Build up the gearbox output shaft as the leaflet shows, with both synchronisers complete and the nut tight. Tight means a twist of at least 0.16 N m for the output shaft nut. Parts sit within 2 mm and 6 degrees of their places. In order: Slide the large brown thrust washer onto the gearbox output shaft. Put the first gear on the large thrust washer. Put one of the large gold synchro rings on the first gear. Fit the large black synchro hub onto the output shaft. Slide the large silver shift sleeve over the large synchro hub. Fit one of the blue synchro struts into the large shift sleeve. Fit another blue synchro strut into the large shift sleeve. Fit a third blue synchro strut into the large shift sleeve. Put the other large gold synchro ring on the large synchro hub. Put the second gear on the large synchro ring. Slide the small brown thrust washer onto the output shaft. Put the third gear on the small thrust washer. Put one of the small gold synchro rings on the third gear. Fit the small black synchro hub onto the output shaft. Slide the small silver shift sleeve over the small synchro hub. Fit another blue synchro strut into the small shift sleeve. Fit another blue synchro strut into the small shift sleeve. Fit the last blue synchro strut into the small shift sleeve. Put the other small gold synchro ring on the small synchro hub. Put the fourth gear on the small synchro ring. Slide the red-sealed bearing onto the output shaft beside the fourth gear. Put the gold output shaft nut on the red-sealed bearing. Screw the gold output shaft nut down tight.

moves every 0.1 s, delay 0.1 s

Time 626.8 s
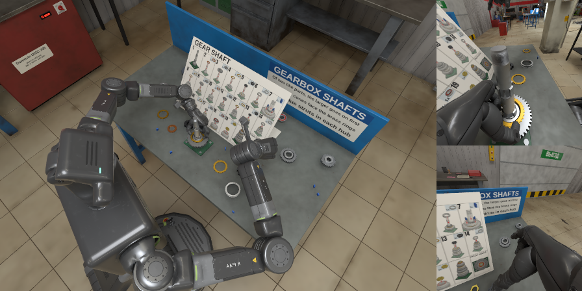C560 R544716376491587549598500518069t515490624i515604624m506544574r490540566l479539559e541697273 L475767417483586451406500534037t517488615i515417615m506455563r490457556l478458551e394699427

Lt500501502i500499502
Lt500501503i500498503
Lt500501503
hold
Lt500501501i500500501
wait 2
Lt499500500
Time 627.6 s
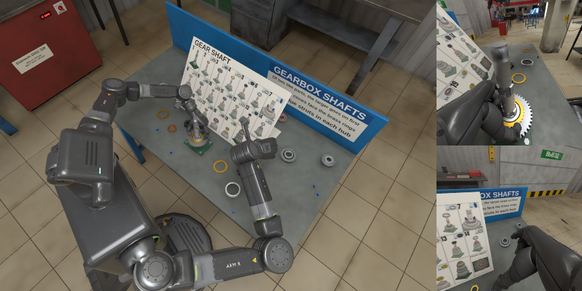C560 R544716376491587549598500518069t515490624i515604624m506544574r490540566l479539559e541697273 L475767417483586452406500534041t518491618i515415619m506455563r490457556l478458551e394699427

hold
L500498499t499499500
L501493502
L503488507
L507488518m500500502r500501501l500501501
L511491526t499501500m500501506r500501502l500500503e522497501
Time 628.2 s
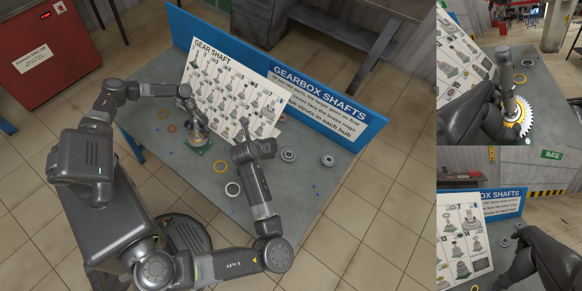C560 R543716376491587549598500518069t515490624i515604624m506544574r490540566l479539559e541697273 L476765419483586452406500534040t517491618i515415619m506455563r490457556l478458551e396698427

L511492528t499501499i500499500r500502506l500501504e524498500
L508492524500499500500t499503502i500496505m500500506r500501504l501503504
L501492512500496500500t499505506i500495507m500500506r500501507l501502504
L494490499501492500500t500504506i500497505r500501505l501501504
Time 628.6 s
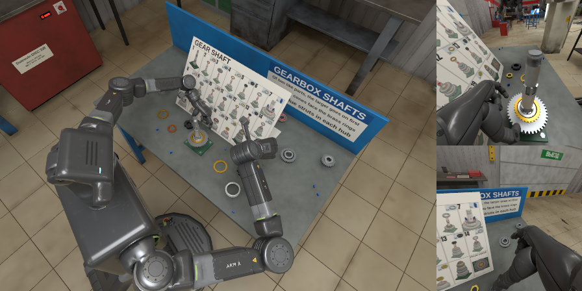C560 R544716376491587549598500518069t515490624i515604624m506544574r490540566l479539559e541697273 L479762430483585451406500533044t516493619i515412622m506456570r490459561l478461556e402698427

L486485486501487500500t502502503r500501503
L483478479501483500500t502501501m500500501r500500501
L487466480500480500500t500501500r500500501l500500501
L494455485500479500500t498501500
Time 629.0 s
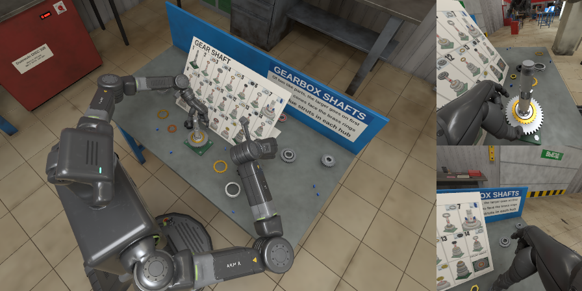C560 R543716376491587549598500518069t515490624i515604624m506544574r490540566l479539559e541697273 L475756425492586450401500514048t517496624i515410625m506456574r490460565l479461559e384691428

L500444490500476500500t498500500
L503438491500474500500
L505436491499473500500
L506439489499472500500
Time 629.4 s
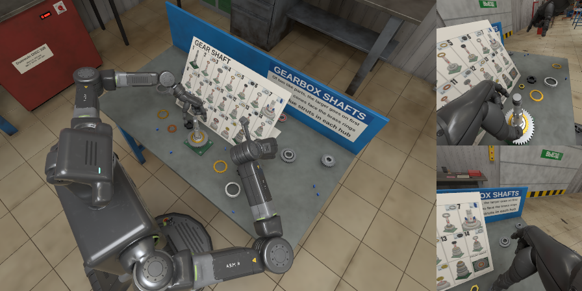C560 R544716376491587549598500518069t515490624i515604624m506544574r490540566l479539559e541697273 L476734421510586451402500481048t515497624i515410625m506456574r490460566l479461560e370681425

L509451486500470500500
L513465482500470500500
L518482479499471500500
L521496476499471501500e522499509
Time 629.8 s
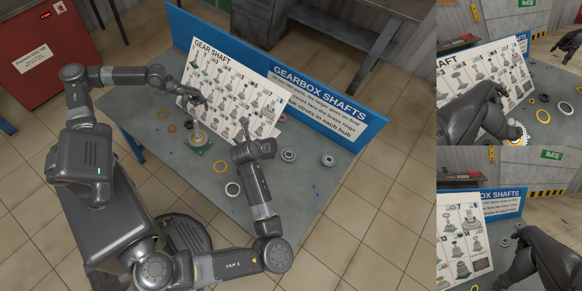C560 R543716376491587549598500518069t515490624i515604624m506544574r490540566l479539559e541697273 L480716416528587459417500444048t515497624i515410625m506456574r490460566l479461560e368678425

L526513472500470501500
L530525469501470500500
L533537467500470499500
L533542466500471499500
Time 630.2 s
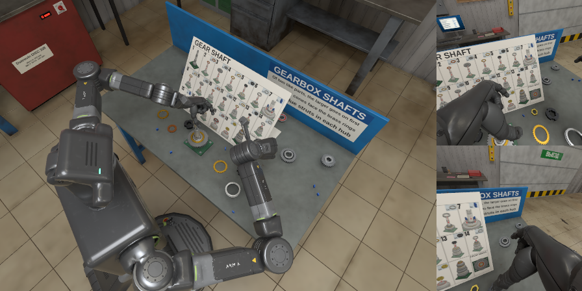C560 R543716376491587549598500518069t515490624i515604624m506544574r490540566l479539559e541697274 L492722406541587473446500416048t515497624i515410625m506456574r490460566l479461560e389682430

L534546465500471499500
L534546465500472500500
L533547464500472500500
L533547464501472500500e576543456
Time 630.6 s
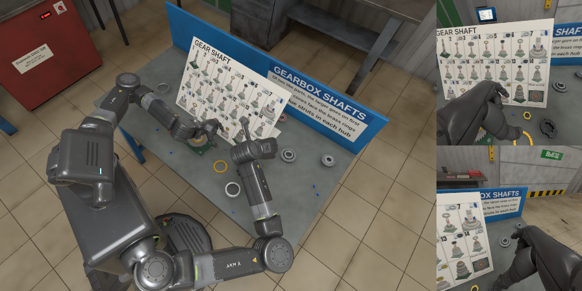C560 R544716376491587549598500518069t515490624i515604624m506544574r490540566l479539559e541697274 L506741393549586490482499402048t515497624i515410625m506456574r490460566l479461560e423700423

L532545465501473500500e567539448
L532544465500474500500e558536442
R499499499 L528539469500477501500e545531444
L523532475500481500500e534523450
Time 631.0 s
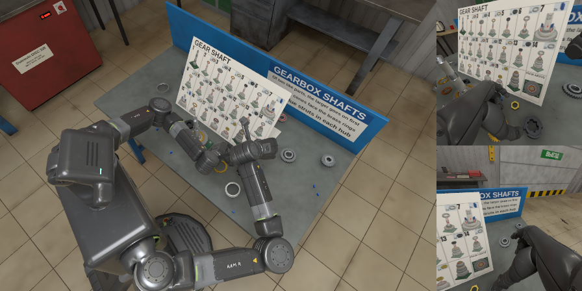C560 R544716376491587549598500518069t515490624i515604624m506544574r490540566l479539559e541697273 L519760381549587509519500402048t515497624i515410625m506456574r490460566l479461560e447715402

L516523482500486500500e523514462
L510515488500490500500
L505507494
hold
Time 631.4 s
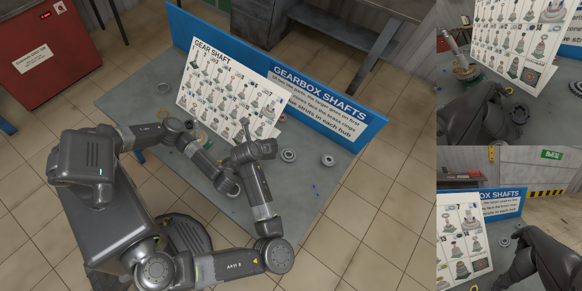C560 R544715375491587549598500518069t515490624i515604624m506544574r490540566l479539559e541697273 L526768374546587519537501407048t515497624i515410625m506456574r490460566l479461560e454719390

hold
hold
hold
hold
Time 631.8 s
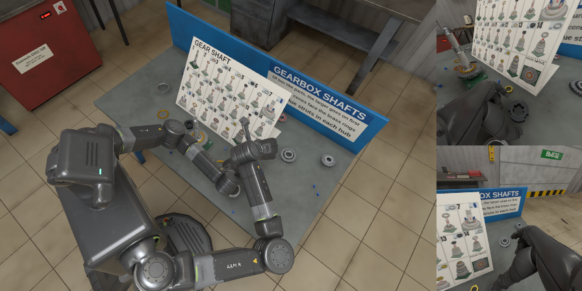C560 R544716375491587549598500518069t515490624i515604624m506544574r490540566l479539559e541697273 L526769374546587519537500407048t515497624i515410625m506456574r490460566l479461560e454719390

L499499502
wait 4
Lt500501500i500498500
Lt500506500i500493500
Lt500511500i500488499
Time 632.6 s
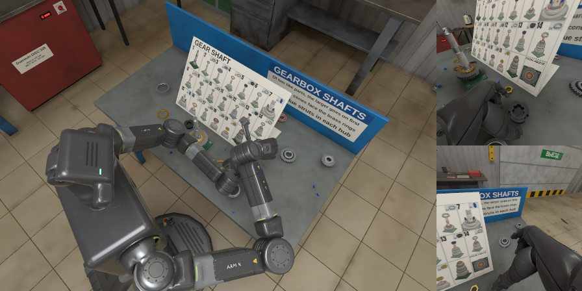C560 R544716375491587549598500518069t515490624i515604624m506544574r490540566l479539559e541697273 L526769375546587518537500407049t515497624i515409625m506456574r490460566l479461560e454719390

Lt500513499i500487498
Lt500509498
Lt500505499
hold
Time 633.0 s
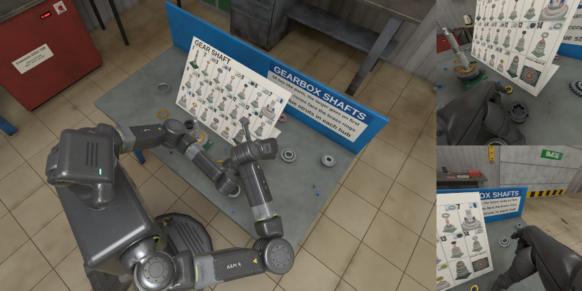C560 R544716375491587549598500518069t515490624i515604624m506544574r490540566l479539559e541697273 L526769375546587518537500407070t515511623i515395624m506456574r490460566l479461560e454719390

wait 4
L500501502t500491502i500510502
L502503504t500485502i500511502
L504506506t500486501i500509501
L505507506t500496500i500505500
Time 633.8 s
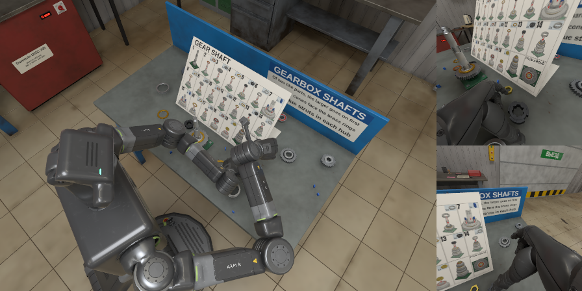C560 R544716375491587549598500518069t515490624i515604624m506544574r490540566l479539559e541697273 L527770376546587519537500407056t515501625i515404625m506456574r490460566l479461560e454719390

L505507506t500497500i500505500
L505506506t500496500i500506500r500500499
L504505505500500499500t500499500i500502500r499500500
L502504503t500496500i500505500r500500499
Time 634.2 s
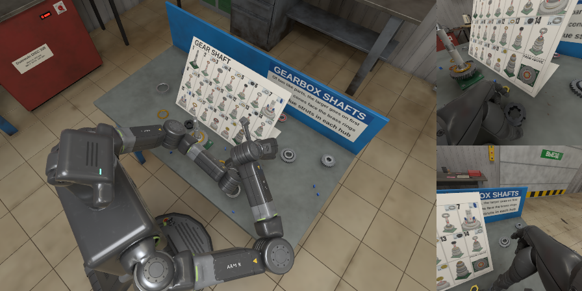C560 R544716375491587549598500518069t515490624i515604624m506544574r490540566l479539559e541697273 L529773378546587519537500407047t515496625i515411625m506456574r490460566l479461560e454720389

L501506501t500501500i500499500r500500501
L500509500r501500500
L499510500i500497500
L499509500
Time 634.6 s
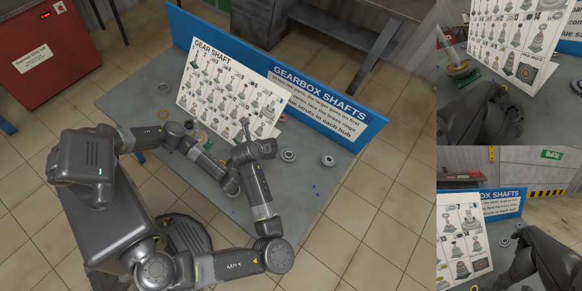C560 R544716375491587549598500518069t515490624i515604624m506544574r490540566l479539559e541697273 L530777379547586519537500407047t515496625i515411625m506456574r490460566l479461560e454721388

L499506500r499500500
L499504500
L499502500
hold
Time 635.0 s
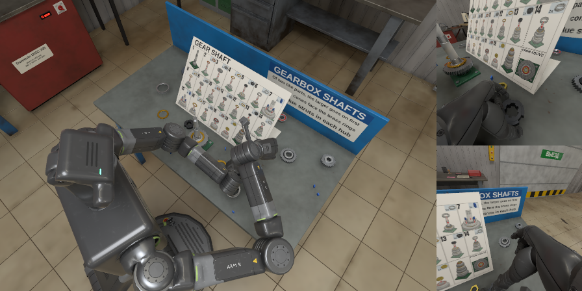C560 R544716375491587549598500518069t515490624i515604624m506544574r490540566l479539559e541697273 L530779379547586519537500407048t515496625i515410625m506456574r490460566l479461560e454722387

hold
Lt500499500i500502500
Lt500493500i500508500
Lt500490500i500512500
Lt500490500i500510500
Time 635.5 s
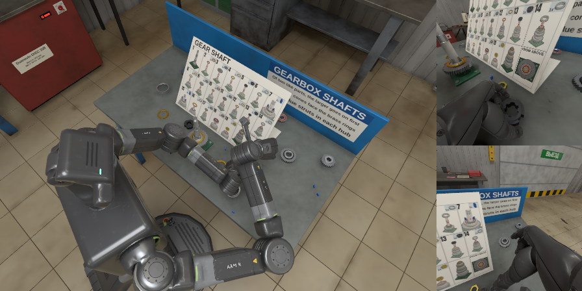C560 R544716375491587549598500518069t515490624i515604624m506544574r490540566l479539559e541697273 L530780379547586519537500407042t515493625i515415625m506456574r490460566l479461560e453722387

Lt500503500i500505500
Lt500495500i501507500r500500499l500500499
Lt500486498i501515498m500500497r500500497l501500497
Lt501477497i502520497
Lm500500497r500500497l501499497
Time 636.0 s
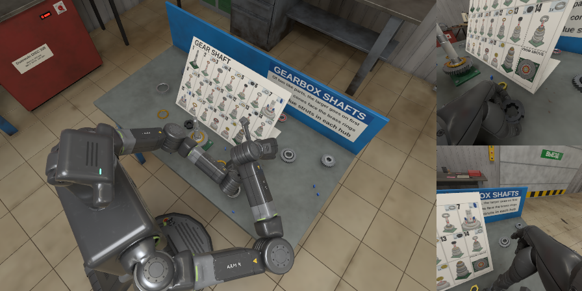C560 R544716375491587549598500518069t515490624i515604624m506544574r490540566l479539559e541697273 L530780379547586519537500407036t515490624i515421626m506456572r490460564l479461557e453722387

Lt502476497i502522496m500500497r500500497l501499497
Lm500500497
Lm500500497r500500497l500500498
hold
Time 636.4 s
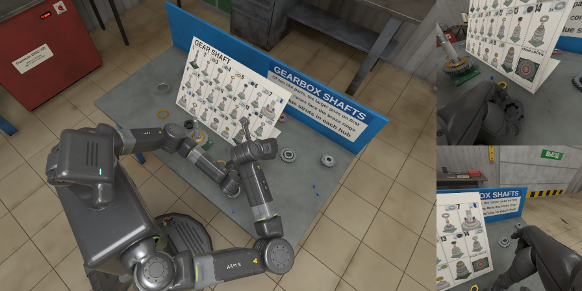C560 R544716375491587549598500518069t515490624i515604624m506544574r490540566l479539559e541697273 L530780379547586519537500407036t515490625i515421625m506456568r490460560l479460554e453722387

Lm500500497r500499497l500500498
L499497500
L499495500m500500497r500499498l500499498
L498491501
L497486501e501493508
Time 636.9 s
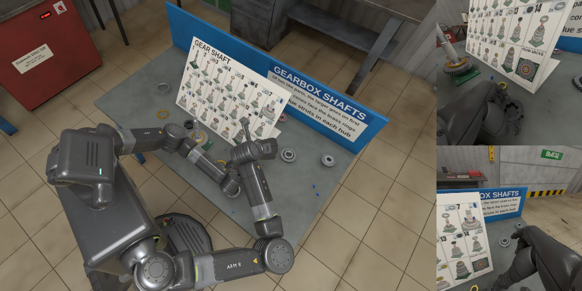C560 R544716375491587549598500518069t515490624i515604624m506544574r490540566l479539559e541697273 L530779379547587518537500407036t515490625i515421625m506456564r490459557l478460552e453722388

L491482506m500499499r500499499l500499499
L482481513
L471482522
L461482529r500498499e469493538
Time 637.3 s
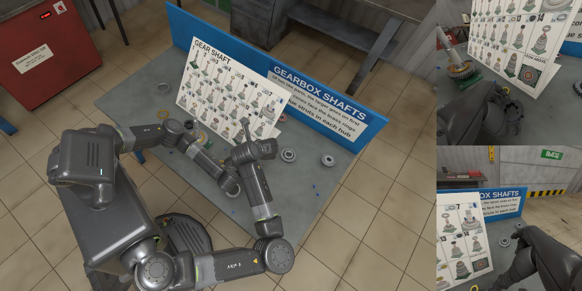C560 R544716375491587549598500518069t515490624i515604624m506544574r490540566l479539559e541697273 L525773382547586518537500407036t515490625i515421625m506455563r490458556l478458551e449720396

L457476532e465488541
L459466531500501500500e465483539
L465454525e470479534
L472445520e479473529
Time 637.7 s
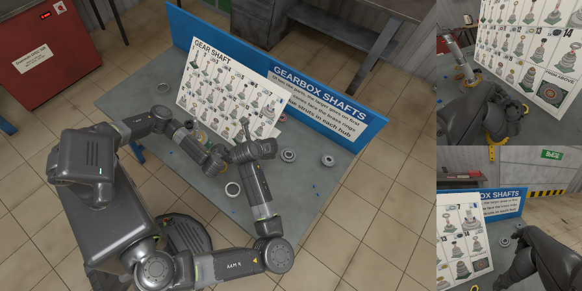C560 R544715376491587549598500518069t515490624i515604624m506544574r490540566l479539559e541697273 L509762394547586518536500407036t515490625i515421625m506455563r490457556l478458551e435714411

L478439516e490454529
L480438514e496437528
L480437514e494430525
L480437514e487436520
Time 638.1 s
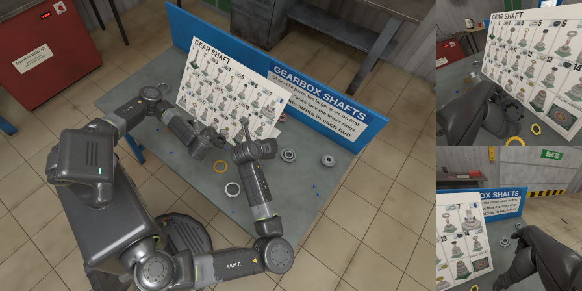C560 R544716376491587549598500518069t515490624i515604624m506544574r490540566l479539559e541697273 L500739400547586518535500407036t515490625i515421625m506455563r490457556l478458551e431692422

L477443515e478449516
L472453519e467463515
L466468523e456477515
L461484527e447489513
